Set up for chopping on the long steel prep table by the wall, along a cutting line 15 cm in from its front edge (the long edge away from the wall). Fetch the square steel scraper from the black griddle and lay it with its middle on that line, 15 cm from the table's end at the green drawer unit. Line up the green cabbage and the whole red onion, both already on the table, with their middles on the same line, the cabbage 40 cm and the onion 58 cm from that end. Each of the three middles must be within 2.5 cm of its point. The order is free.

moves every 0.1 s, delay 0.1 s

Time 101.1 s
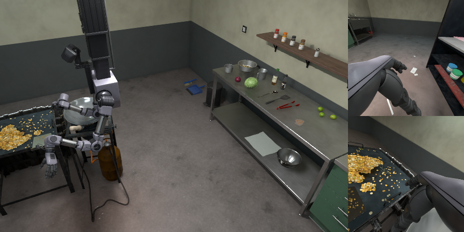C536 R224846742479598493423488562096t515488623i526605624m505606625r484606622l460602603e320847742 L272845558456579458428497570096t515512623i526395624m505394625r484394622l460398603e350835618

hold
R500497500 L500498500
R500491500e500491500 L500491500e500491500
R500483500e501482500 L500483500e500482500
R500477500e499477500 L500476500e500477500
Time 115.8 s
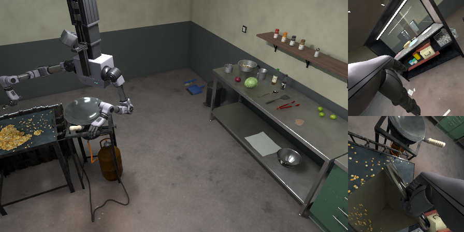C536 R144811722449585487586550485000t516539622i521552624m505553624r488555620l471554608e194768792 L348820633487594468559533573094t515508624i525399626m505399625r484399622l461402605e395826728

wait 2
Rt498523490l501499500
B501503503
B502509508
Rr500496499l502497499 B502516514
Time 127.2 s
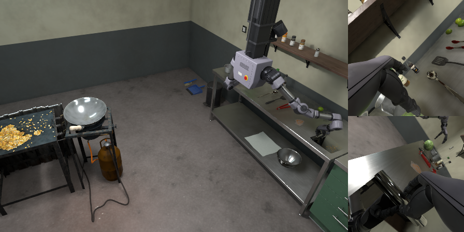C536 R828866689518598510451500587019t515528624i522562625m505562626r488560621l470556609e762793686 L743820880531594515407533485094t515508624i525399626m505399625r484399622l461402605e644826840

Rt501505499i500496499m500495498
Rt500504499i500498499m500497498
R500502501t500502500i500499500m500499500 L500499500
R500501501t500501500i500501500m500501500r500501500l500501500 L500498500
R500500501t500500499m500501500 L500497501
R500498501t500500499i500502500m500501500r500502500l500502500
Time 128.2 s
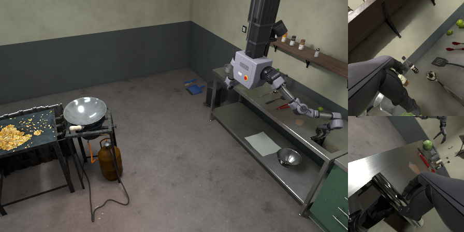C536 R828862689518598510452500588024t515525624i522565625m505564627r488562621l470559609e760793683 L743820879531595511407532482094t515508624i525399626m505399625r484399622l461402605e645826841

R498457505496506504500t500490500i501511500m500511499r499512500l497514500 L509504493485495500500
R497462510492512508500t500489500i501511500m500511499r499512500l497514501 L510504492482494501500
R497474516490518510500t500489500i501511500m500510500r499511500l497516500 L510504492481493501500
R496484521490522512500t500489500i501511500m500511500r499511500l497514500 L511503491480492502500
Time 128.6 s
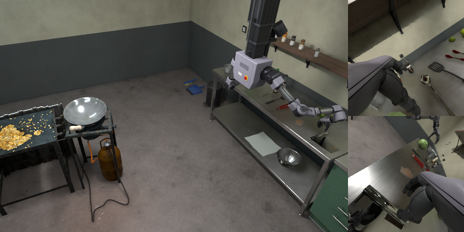C536 R828845691513599502460504591048t515515624i523577625m505577625r487577621l466574610e755788673 L747822875530595492409527469094t515508624i525399626m505399625r484399622l461402605e649826842

R494491525491523512500t500489500i501511500m500511500r499511500 L511503491480492502500
R493492529492523511500t500489500i501510500m500511500r499511500l499507499 L511502491480493502500
R491492533494525511500t500489500i501510500m500511500r499511500l498509497 L510501491480493503500
R489493536496525512500t500490500i501510500m500510500r499509500l498509496 L510500492480492504500
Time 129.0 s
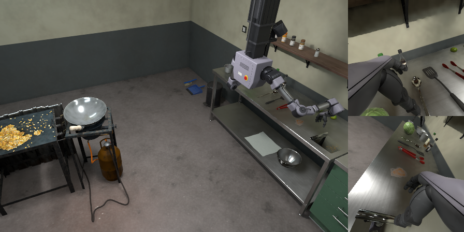C536 R824839700494599485490514599076t515500624i525591626m505591625r485591621l463589609e753791674 L752823870530590467413512453094t515508624i525399626m505399625r484399622l461402605e654826843

R488493539497526512500t500495500r499506500l498508497 L511500491480492504500
R487493541498525513500 L511499492480492504500
R485492544500526514500t501501500 L511499492480492505500
R485492545501526514500 L511498492481492506500
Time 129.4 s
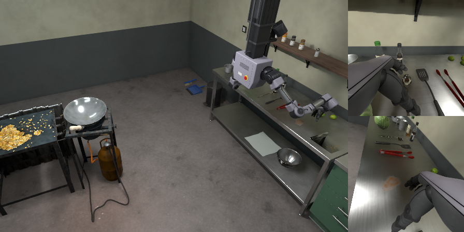C536 R818836717471595486524521595095t514491624i526601625m505601625r484601622l461597606e752797678 L756823866530578445419491442094t515508624i525399626m505399625r484399622l461402605e660826845

R484491547502526515500 L511497492481492507500
R484491548502526517500 L510496492481492507500
R484490548502525518500 L510496493481493507500
R484489548503525519500 L510496493481493507500
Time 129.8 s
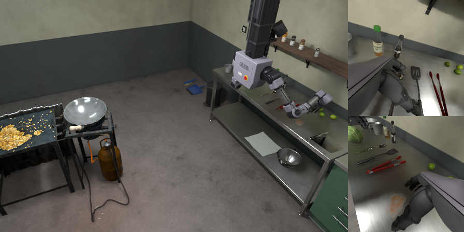C536 R811833735452587501550527582094t515492624i525601625m505601625r484601622l461599605e750804686 L760821862531565431427469439094t515508624i525399626m505399625r484399622l461402605e666825846

R484488547503525520500 L510496493482492508500
R485487547503526521500 L510496493482492509500
R487486547502526522500 L510495493482492510500
R488486546502526523500 L509494494483493510500
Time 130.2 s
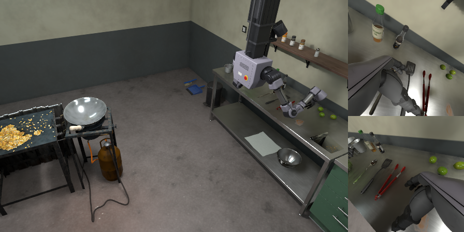C536 R803826759432567529568544558094t515492624i525601625m505601625r484601622l461599605e749811698 L765819858534545417441442444094t515508624i525399626m505399625r484399622l461402605e671824848

R490486543501525524500 L509494494484493511500
R491486540500525525500 L509494493483493512500
R494487538500524524500 L509494494484493512500
R496489535499524524500 L508494495485493512500
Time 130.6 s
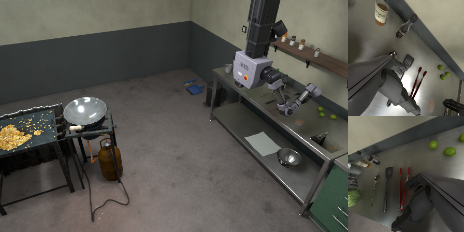C536 R798820777428545553567565535094t515492624i525601625m505601625r484601622l461599605e747816712 L769816855537530412456423455094t515508624i525399626m505399625r484399622l461402605e678822850

R498490533498525525500 L507494495486494512500
R501491528498524523500 L506494496489495510500
R502493524497523521500 L505495496491496509500
R503496519497520519500 L504496497492497508500
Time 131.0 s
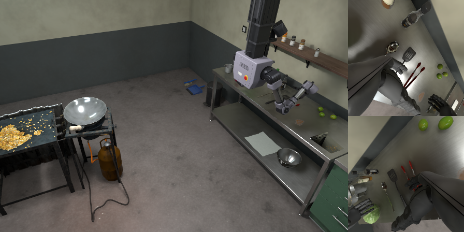C536 R797814793442520579545589510094t515492624i525601625m505601625r484601622l461599605e744819724 L773813853542517411476407471094t515508624i525399626m505399625r484399622l461402605e683821851

R503498513498515514500 L503498498494497506500
R503499508499510509500 L502498498496498504500
R502499503499506505500
hold
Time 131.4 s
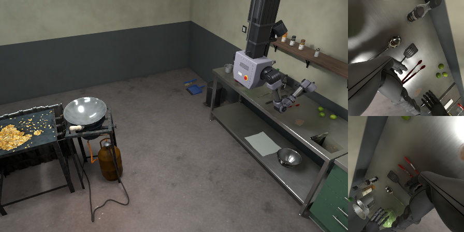C536 R799812800459512590526597498094t515492624i525601625m505601625r484601622l461599605e742819731 L774811852544512411486403480094t515508624i525399626m505399625r484399622l461402605e685819852

L500500500500500500500
hold
hold
B499505499
B498515497
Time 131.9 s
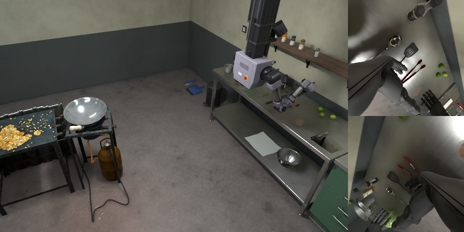C536 R799812800461512591524597497094t515492624i525601625m505601625r484601622l461599605e742819731 L774811852545512411487403480094t515508624i525399626m505399625r484399622l461402605e685819852

B497526494
B496535492
R499500502 B495544490
B495552489
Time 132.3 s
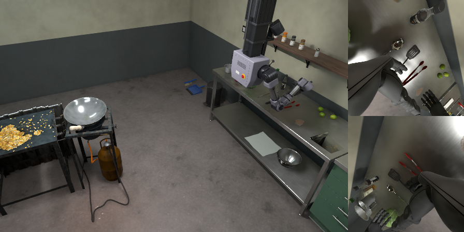C536 R795812807462512592524597497094t515492624i525601625m505601625r484601622l461599605e736819739 L770811858543512411486403480094t515508624i525399626m505399625r484399622l461402605e681819860

B494560487
B493563486
B493567485
L500500500 B493568485
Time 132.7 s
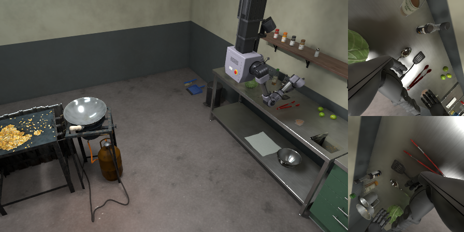C536 R783812823465512593524597496094t515492624i525601625m505601625r484601622l461599605e723820758 L761811876540512409485403481094t515508624i525399626m505399625r484399622l461402605e672819881

B493567486
B493564486
B494562486
B494557487
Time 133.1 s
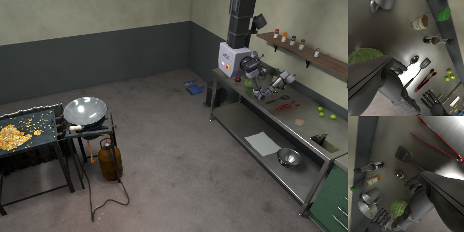C536 R771812843470512594523597495094t515492624i525601625m505601625r484601622l461599605e707820780 L751811897536512407485403481094t515508624i525399626m505399625r484399622l461402605e662819906

B495549489
B496540491
B497531494
B497521496
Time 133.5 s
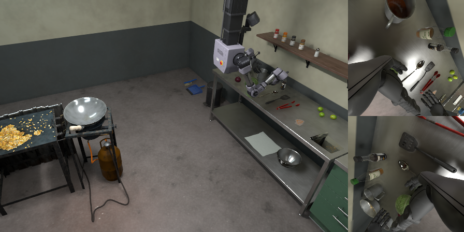C536 R761812859473512595523597494094t515492624i525601625m505601625r484601622l461599605e696820798 L744811913533512406484403482094t515508624i525399626m505399625r484399622l461402605e656819925

B498511498
B498506496
B496509491
B491518482
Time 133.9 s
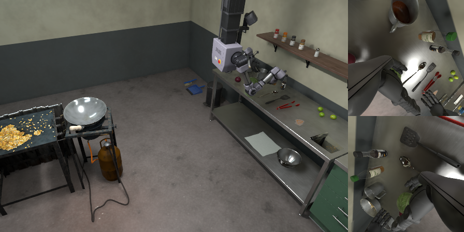C536 R759812863474512596523597494094t515492624i525601625m505601625r484601622l461599605e693820803 L742811917532512406484403482094t515508624i525399626m505399625r484399622l461402605e654819931

B486529472
B482538463
B479546456
B476552451
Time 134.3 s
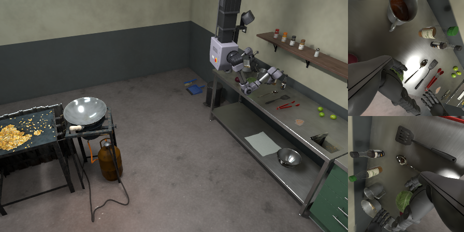C536 R751812862481512597523597492094t515492624i525601625m505601625r484601622l461599605e681819807 L738811917524512404482403483094t515508624i525399626m505399625r484399622l461402605e651819937

B474557446
B473561442
B473563439
B473563439
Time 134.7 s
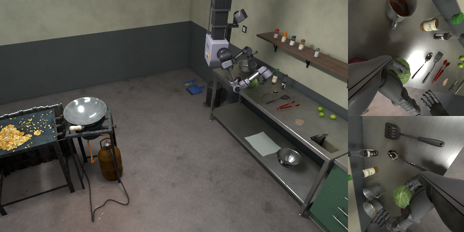C536 R737812862495512599521597489094t515492624i525601625m505601625r484601622l461599605e656820820 L731811919511512401480403486094t515508624i525399626m505399625r484399622l461402605e648819953

B473560442
B474557445
B476554449
B479547455
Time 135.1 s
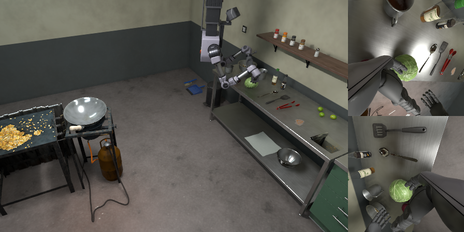C536 R716812866515512598519597485094t515492624i525601625m505601625r484601622l461599605e631820838 L722811923491512401478403490094t515508624i525399626m505399625r484399622l461402605e647819970

B481540460
B485532468
B489523478
B494514487
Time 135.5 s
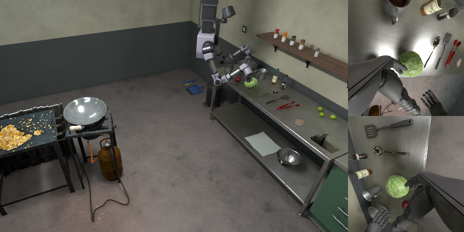C536 R704812871526512596517597483094t515492624i525601625m505601625r484601622l461599605e617820853 L717811927479512403477403493094t515508624i525399626m505399625r484399622l461402605e648819982

hold
hold
hold
hold
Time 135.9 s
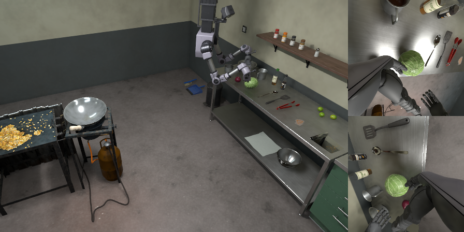C536 R703812872529512595517597483094t515492624i525601625m505601625r484601622l461599605e615820856 L717811928477512403477403493094t515508624i525399626m505399625r484399622l461402605e649819985

hold
hold
hold
R506507502 L505507500
R513514504 L512515499
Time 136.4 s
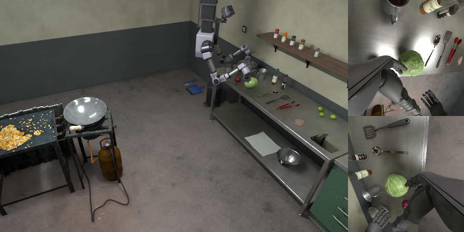C536 R703812872528512595517597483094t515492624i525601625m505601625r484601622l461599605e615819856 L717811927477512403477403493094t515508624i525399626m505399625r484399622l461402605e649819985

R521522507 L520524498
R526529508 L524531498
R528534510 L526536498
R527537510500500500500 L526539498
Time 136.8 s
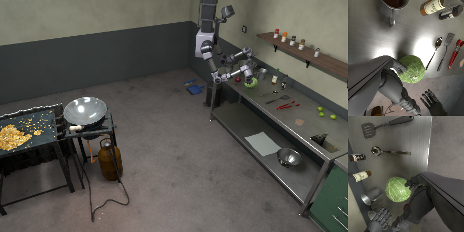C536 R711821875528512595517597483094t515492624i525601626m505601625r484601622l461599605e620819862 L724821927477512404477403494094t515508624i525399626m505399625r484399622l461402605e651818983

R520540507 L519542498
R512544505 L510545497
R504542505 L501542496
R502537507 L498536493
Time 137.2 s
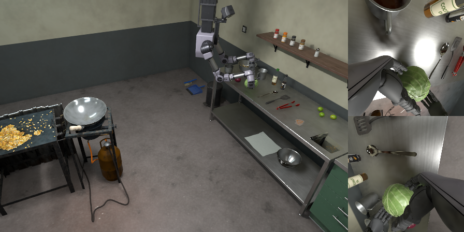C536 R720838878527511596517597484094t515492624i525601626m505601625r484601622l461599605e624817867 L732838926476511404477403494094t515508624i525399626m505399625r484399622l461402605e655816980

R503526512 L497526488
R505516516 L496515484
R504508515 L496507485
R503504512499500500500 L497504488
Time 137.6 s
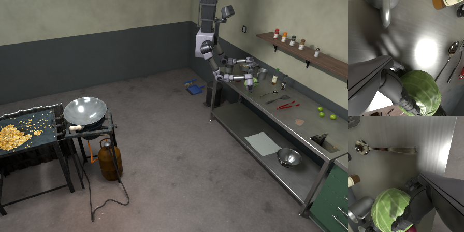C536 R721850883528511595517597484094t515492624i525601626m505601625r484601622l461599605e625817870 L731850921477512403477403494094t515508624i525399626m505399625r484399622l461402605e653817976

R502502507 L498502493
hold
hold
hold
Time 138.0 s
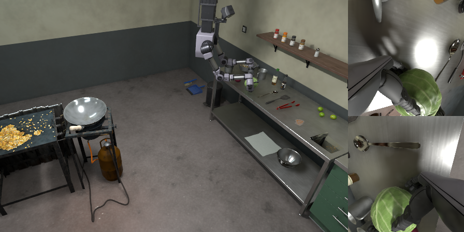C536 R722851886528512595517597483094t515492624i525601626m505601625r484601622l461599605e626817873 L730851918477512403477403493094t515508624i525399626m505398625r484399622l461402605e652817973

hold
Rt500504501i500498500m500498500r500498500l500501499 Lt500499500r500502500l501504502
Rt500506501i500495500m500495500r500495500l500499501 Lt500496500i500504500r500505500
Rt500502500 Lt500496500
Rt500504501i500499500m500499500r500496500l501496502 Lt500496500r500503500
Rt500517502i500495501m500498500l501495502 Lt500497501i500499500m500502500r500502500l500501501
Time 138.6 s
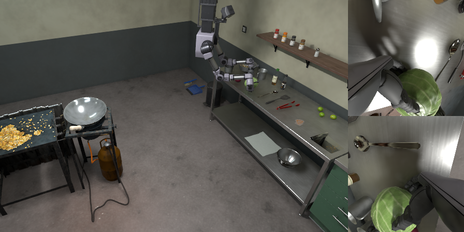C536 R722851886528512595517597483088t515493624i525596626m505597625r485596621l461598605e626817873 L730851918477512403477403493088t515504625i525403626m505398625r485403622l462406607e652817973

R500500501t501532502i499488502m500495500r500498500 L499500498t500494501i500501500m500503500
R500500502t501542499i499482502m500491500 L499500497t500494501i500503501m500504501r500502500l500502501
R500502504t502537499i499487501m500494500 L499500496r500502500
R500504505t501528499i499490500r500497500l500498501 L499499496
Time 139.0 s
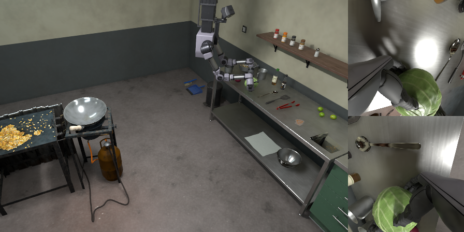C536 R722850886528512595517597483076t515501626i524591627m505591625r485594621l462593607e626816873 L730851917477513403477403493083t515499626i525403626m505399625r485405622l462407608e652817973

R500504507t501520500i500493500m500499500 L498499494i500502500m500503500
R500504508t501513500i500497500m500501500 L497499492
R500504509t501508500i500501500m500504500 L497499492
R500503509t500506500i500502499 L497499492
